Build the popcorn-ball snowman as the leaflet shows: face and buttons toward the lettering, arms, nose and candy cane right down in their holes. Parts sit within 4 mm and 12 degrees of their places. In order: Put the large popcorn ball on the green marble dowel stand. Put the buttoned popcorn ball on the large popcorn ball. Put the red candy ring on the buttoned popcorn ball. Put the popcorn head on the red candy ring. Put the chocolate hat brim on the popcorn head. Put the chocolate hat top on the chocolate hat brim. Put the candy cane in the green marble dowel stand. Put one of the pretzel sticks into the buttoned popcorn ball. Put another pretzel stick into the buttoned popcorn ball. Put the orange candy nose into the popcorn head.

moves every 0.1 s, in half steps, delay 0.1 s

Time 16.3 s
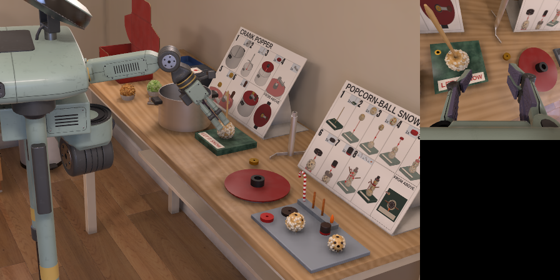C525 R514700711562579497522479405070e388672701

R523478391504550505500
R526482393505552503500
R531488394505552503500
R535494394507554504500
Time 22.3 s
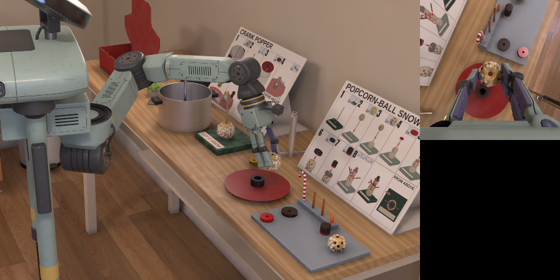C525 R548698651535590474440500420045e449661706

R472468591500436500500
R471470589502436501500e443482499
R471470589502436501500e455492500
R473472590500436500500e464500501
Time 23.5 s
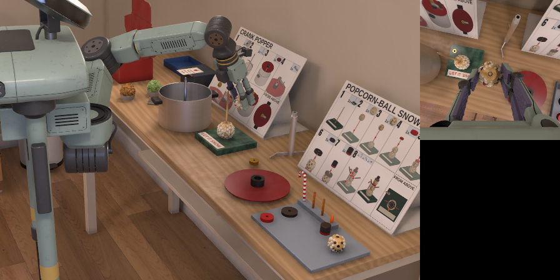C525 R529678708531590530569500428045e425651705

R473470582500458500500e505490496
R479476562502470501500
R490488534502484501500
R496496517
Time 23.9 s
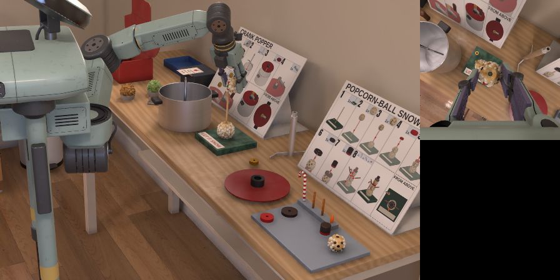C525 R524672723522590537586499450045e426649704

R500500504502498501500
hold
hold
hold
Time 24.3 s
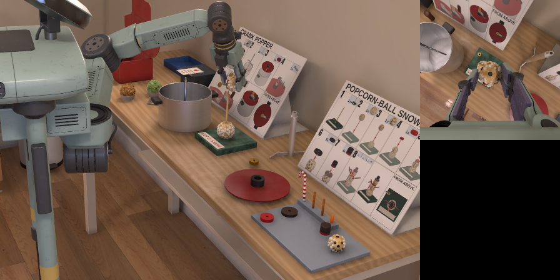C525 R524672725521590538587500451045e426649704

hold
R493500522
R485502542
R481508547498500499500
R486514536
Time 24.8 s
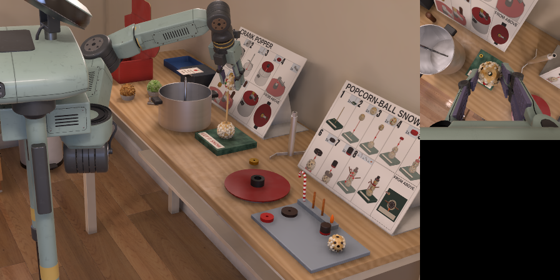C525 R522672729521590538587500451045e425649704

R493520522501500498500
R497528508
R500540500
R501550498
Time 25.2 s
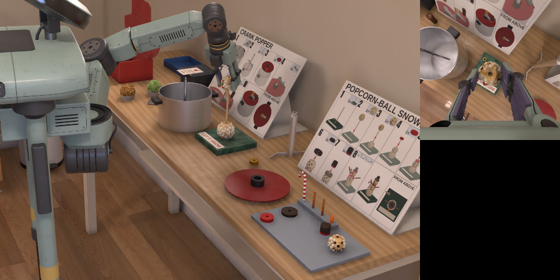C525 R521676734522590538587499451045e422652705

R500562500
R500574500
R500580500
R500574500
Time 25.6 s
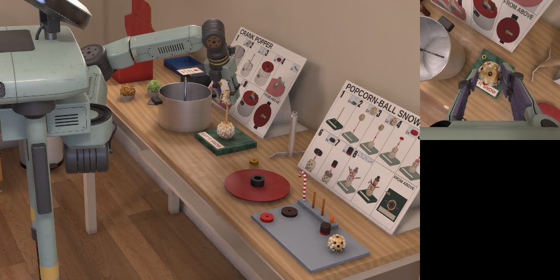C525 R521689734522590538587500451045e420658707

R500568500
R500554500
R498532499
hold
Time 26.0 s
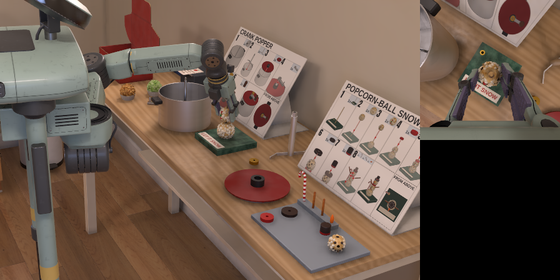C525 R521703734522590538587500451045e418665709

hold
hold
R500502500500500500516
hold
hold
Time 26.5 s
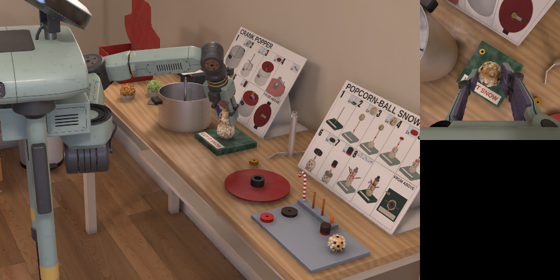C525 R521705734522590538587500451046e418665709

hold
hold
hold
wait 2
R494482487
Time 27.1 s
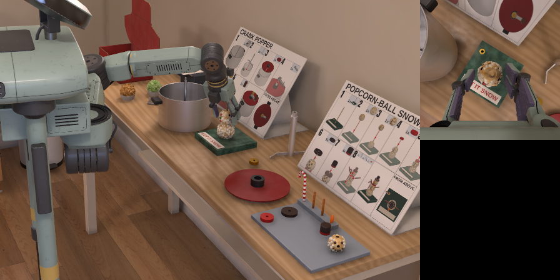C525 R521705734522590538587500451061e418665709

R486466474
R482458469
R485462469499500502500
R497478457496502502500
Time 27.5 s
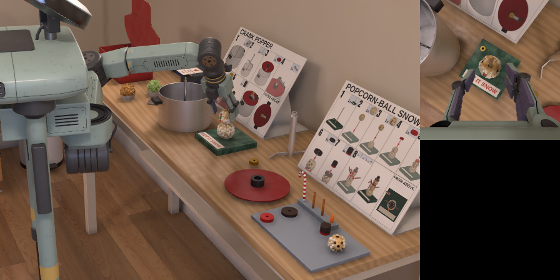C525 R518699730522590538587500451061e416662708

R505492444496502502500
R517504423493504503500e525496502
R523508405492506505495e538496503
R527512396491506506500
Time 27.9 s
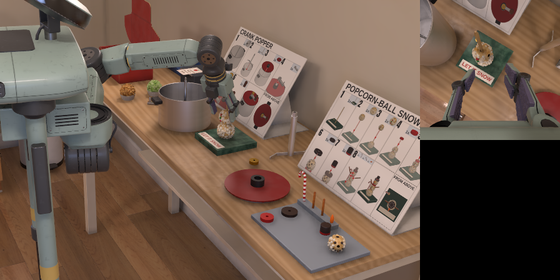C525 R519696718521591535586499450061e418660707

R526512393491506506500
R526514393488506507500
R528514394488508507500
R527514396487508509500
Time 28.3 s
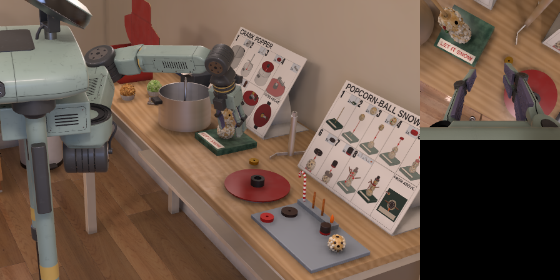C525 R524699696519594529584500446056e429658707

R527514391487508509500
R529514393487508509500
R528514394487508509500
R528514394487508509500e579504482
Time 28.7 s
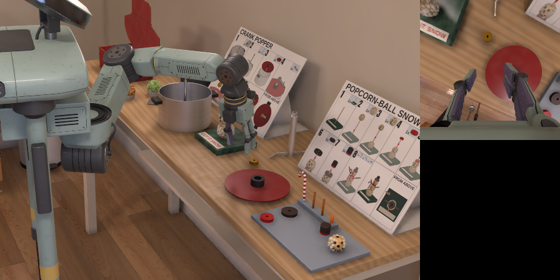C525 R530702673514597520581500441056e444656705

R528514394487508509500e581508478
R529514393487510509500e584510473
R529514393487510509500
R528514394489508510500
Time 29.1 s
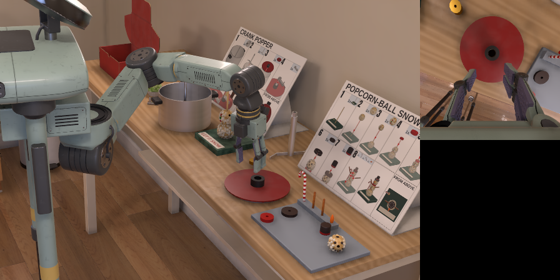C525 R536705651509599511577500436056e461656700

R528512394489508510500
R530512395490508508500
R528510401492506505500
R523508417493504503500
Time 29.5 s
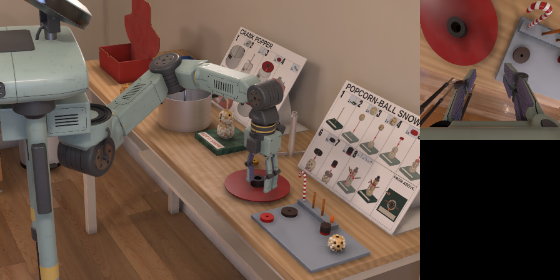C525 R542707628502600503573501432056e478657691

R517506433493504503500
R509504463
R504502486
R501500498
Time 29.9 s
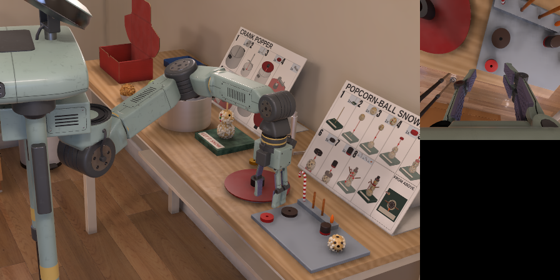C525 R546709614500600500571500430056e488658683

hold
hold
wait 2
R499520497
R499542497
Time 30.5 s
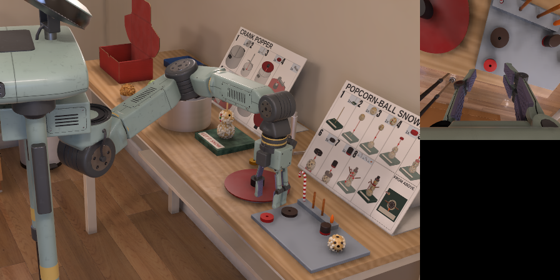C525 R546709614500600499571499430056e488658683

R499552497502500501500
R500548500
R498536499e505522503
R498526499
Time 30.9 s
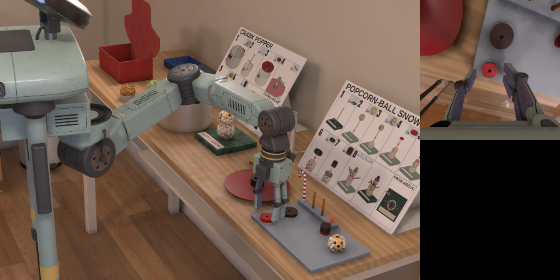C525 R546719614499600500571501430056e489661684

R500514500
hold
hold
R500500500500500500460
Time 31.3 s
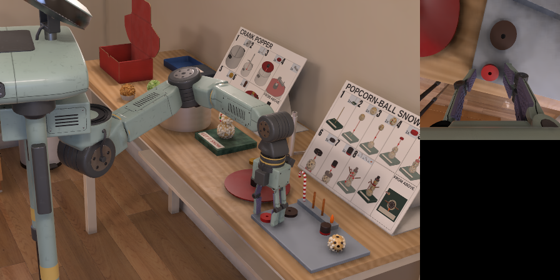C525 R546722614500600500571500430056e489664684

R500500500500500500460
R500500500500500500460
R500500500500500500460
R500500500500500500460
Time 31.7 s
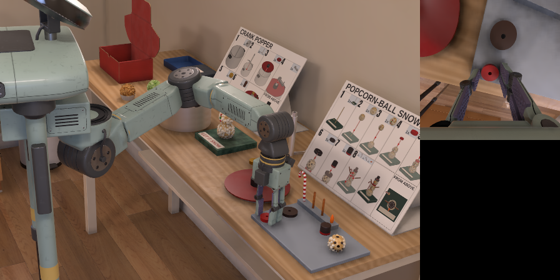C525 R546722614500600500571500430037e489664684

hold
hold
hold
hold
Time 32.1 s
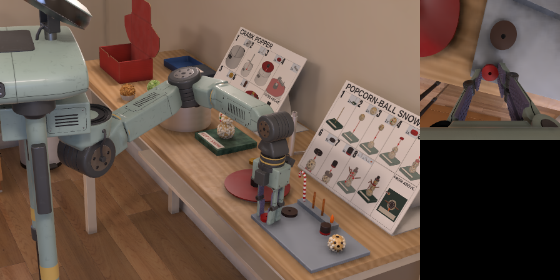C525 R546722614500600500571500430032e489664684

hold
R500488500
R501476503
R496470517
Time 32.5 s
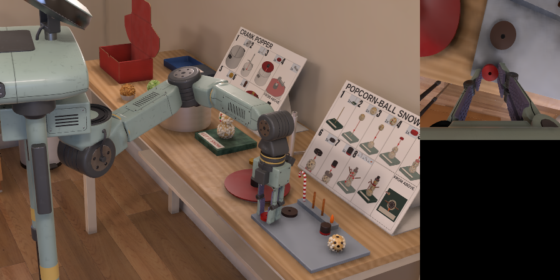C525 R546720614500600500571500430032e489663684

R491468537
R486462562
R481454581
R476452592
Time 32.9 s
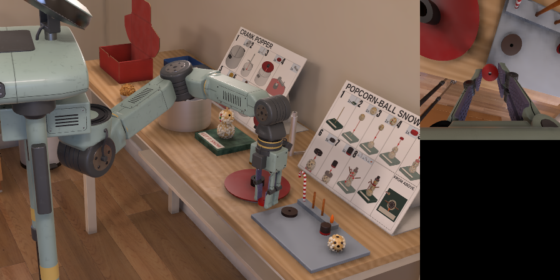C525 R544713623500600500571500430031e484660688

R476454596
R478454597e438496536
R478456597
R478456597
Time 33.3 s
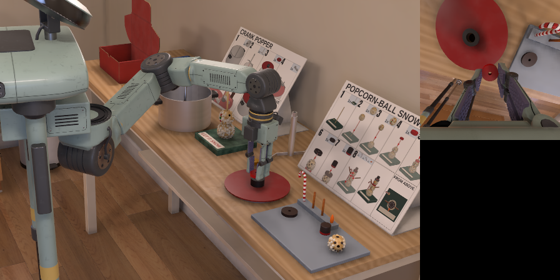C525 R539703643500600500571500430031e470658697

R475456601
R476460599502502501500
R478462600
R479464603e446482510
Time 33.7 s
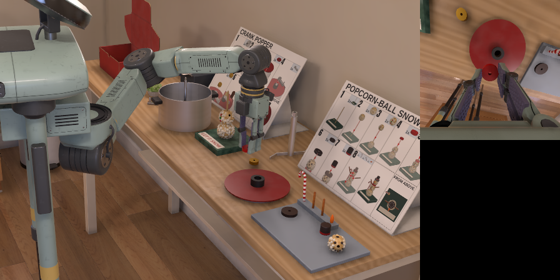C525 R534694664500600500571500429031e457657702

R479468603e445472505
R479472603e452480505
R480474604
R482474602
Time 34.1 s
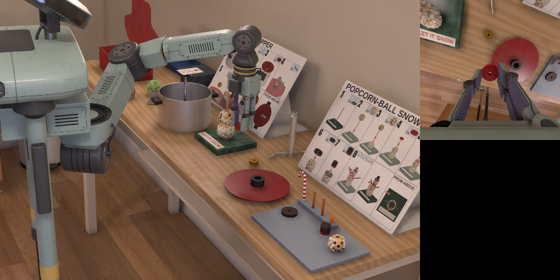C525 R529687686500600500571500429031e446653704

R480472604500502500500
R479468606
R479468603
R479470603
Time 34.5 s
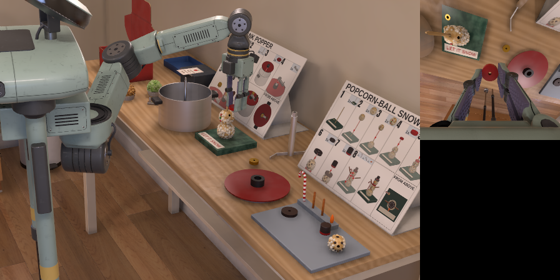C525 R525681708500600499570499428031e441653705

R482474598
R485478583
R489482562
R495490537
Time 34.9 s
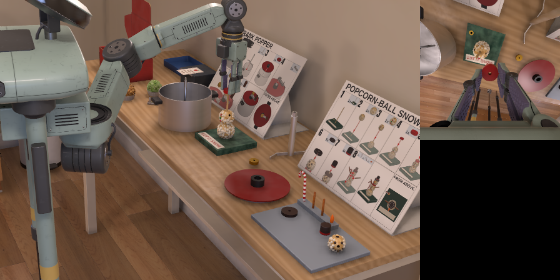C525 R521676726500600499570499429031e442651704

R499496516
hold
hold
hold
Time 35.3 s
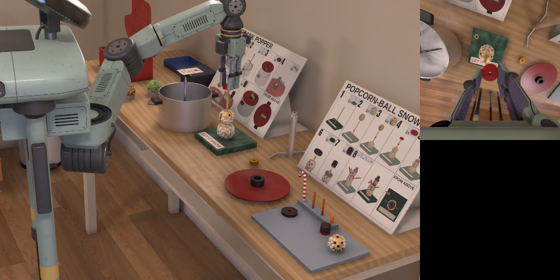C525 R521675730500600500570500429031e443651703

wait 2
R502506518
R504514534
R503522528
R501528510503500499500
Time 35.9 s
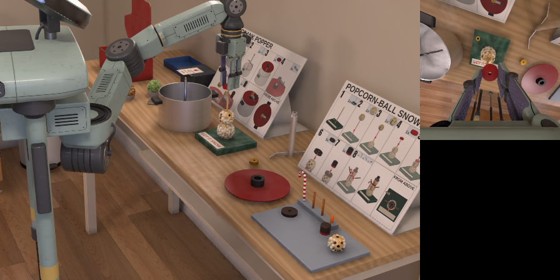C525 R521676733500600500570500429031e444651703

R500534500
R500540500
R500554500
R500564500e480516509
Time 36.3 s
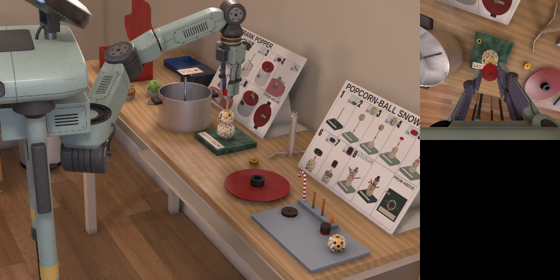C525 R521683735500600501570501429031e442655705

R500562500e481512507
R500550500
R500530500
hold
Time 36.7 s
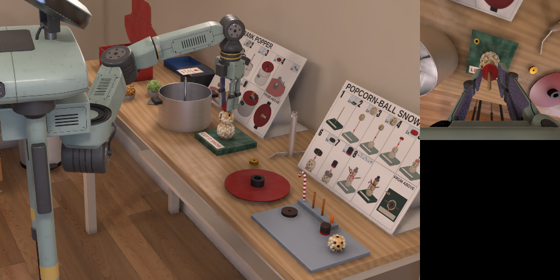C525 R521695735500600501570501429031e439658707

hold
R500502500500500500516
hold
hold
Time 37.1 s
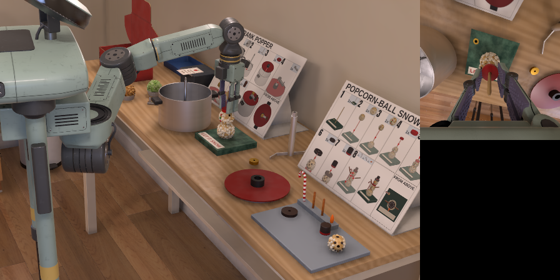C525 R521697735500600501570500428033e438659707

R500498500
hold
hold
hold
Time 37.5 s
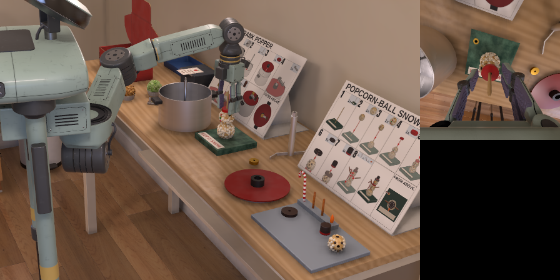C525 R521697735500600501570500428048e438659707

hold
R489486491
R478472479
R472464473
R477468473
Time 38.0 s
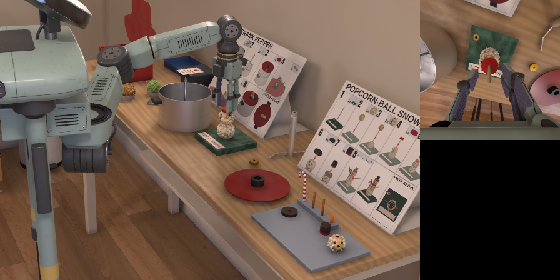C525 R518693732500600501570501428047e436657707

R494482465
R510494452501500498500
R524502430
R534506410502500497516
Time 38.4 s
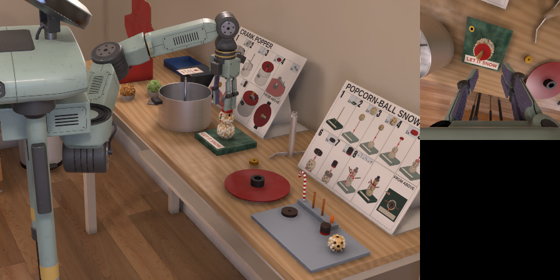C525 R518690723501600502570501429047e432655706

R542508398505500496500
R542508398506500494500
R541508396504500493500
R542510398504500493500
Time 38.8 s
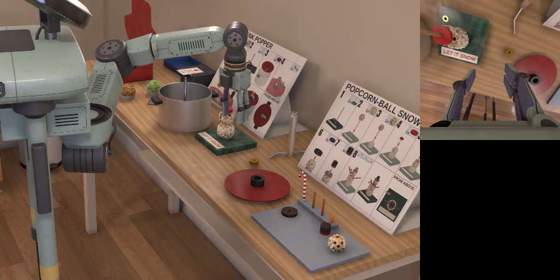C525 R526691702504600506570501429062e436653705

R543510400504500493500
R546512396504502493500
R544510395504502493500
R543510397504500493500e564506486
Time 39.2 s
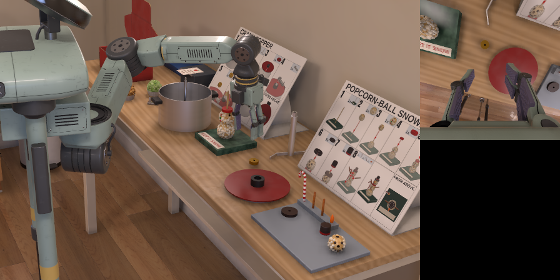C525 R535694681509599510570501428063e444650703

R545510398505500492500e575520487
R546512399507500493500e579510477
R545512398507500493500
R544512395505500492500e575492461
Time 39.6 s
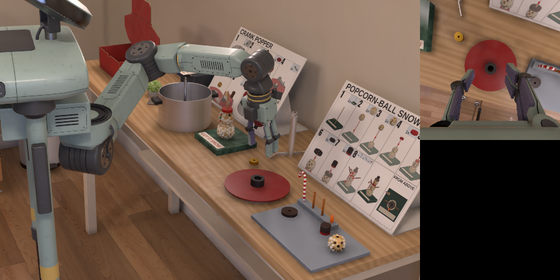C525 R545696659513598515570501429063e459651699

R545510398505500492500e583512461
R546510399507500493500e587516454
R547512397508502491500
R547512397508502491500
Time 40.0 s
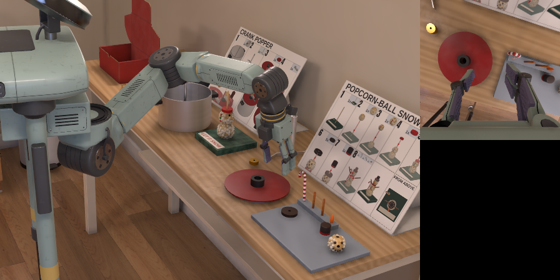C525 R554698638519596520570501429064e476651690

R546512399505500492500
R548512400505500492500
R550514401505500492500
R551514399505500492500
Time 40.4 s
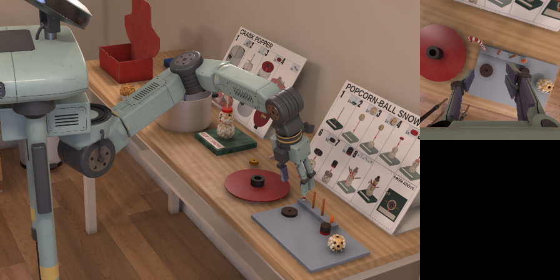C525 R564701616524594525570501429063e492649674

R549516403505500492500
R547516402505502492500
R548516400504502493500
R549514403504500493500
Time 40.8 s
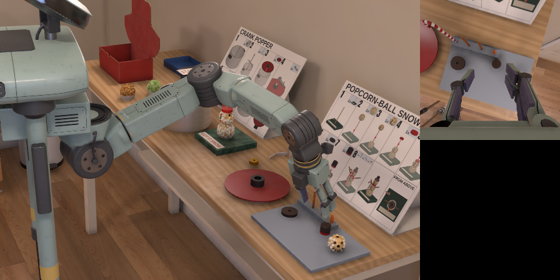C525 R574704595528592528570501429064e504650655

R542512420503500495500
R531508441502502497500
R519506467
R510502485
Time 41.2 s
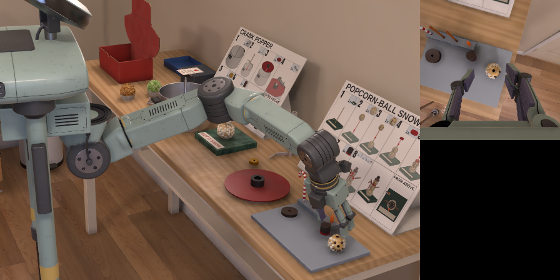C525 R582706580530590531570501428064e511653636

R504502498499500497500
hold
hold
hold
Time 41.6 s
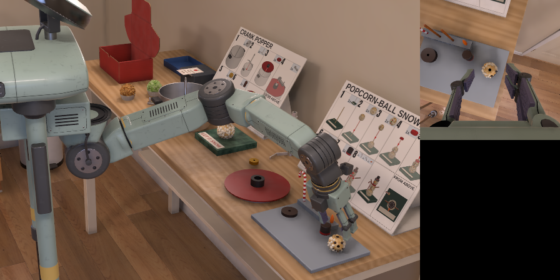C525 R583707579532590531570500428064e512654634

hold
R502522504
R505544508
R508554510
R507548507
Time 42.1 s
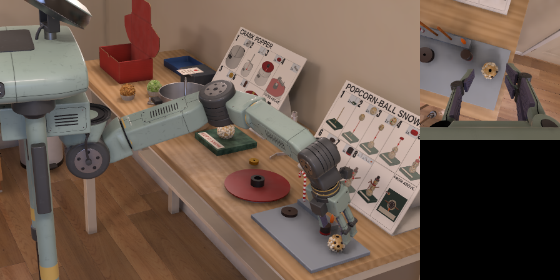C525 R583711580531590531570500428063e512656635

R504540505
R502528504
R502514501
hold
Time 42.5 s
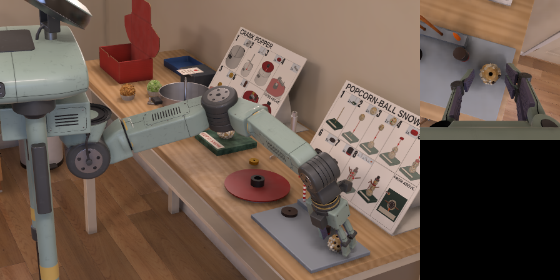C525 R584719581531590531570500428064e513660636

hold
R500500500500500500460
R500500500500500500460
R500500500500500500460
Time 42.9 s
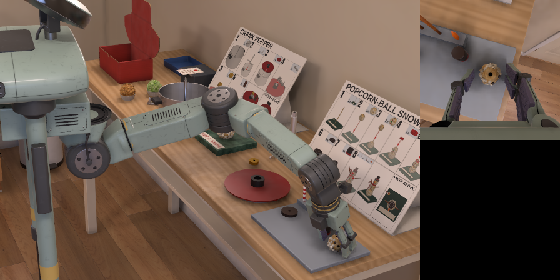C525 R584720581532590531570500428061e514660636

R500500500500500500460
R500500500500500500460
R500500500500500500460
R500500500500500500490
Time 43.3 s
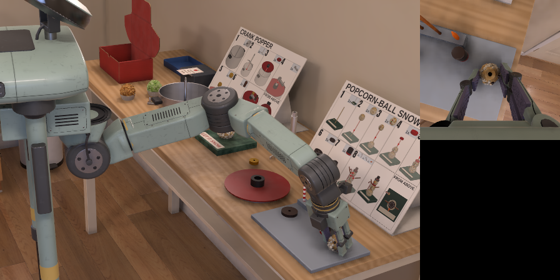C525 R584720581532590531570500428040e514660636

R500500500500500500490
R500500500500500500490
hold
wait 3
R500488500
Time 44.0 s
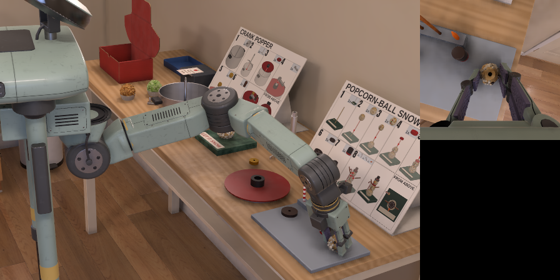C525 R584720581532590531570500428038e514660636

R499476502
R494468517500502500500
R486468536500506500500
R475460560499510502500e475480572
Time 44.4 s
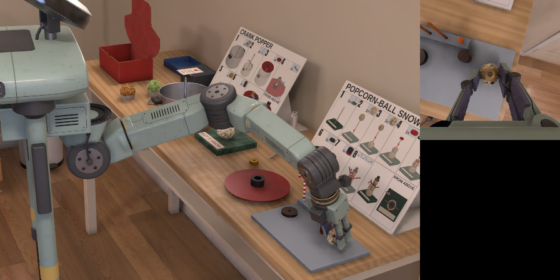C525 R583715583532590530569500428038e513658638

R466454578499514502500e463474590
R462452592501516503500e455484602
R461454594502518501500e453498603
R461458594502520501500e445500600
